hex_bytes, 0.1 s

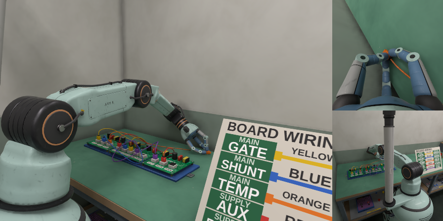R 188 384 1036, 63 62 -46, -51 78 36, 7, tips 0 -6 141, 14 3 145, -14 2 145. Base. Camera 401, 0 19 98, 100 -1 0

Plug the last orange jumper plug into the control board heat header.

800800800800800800D128008008007F17F77E68157F77E6800800800
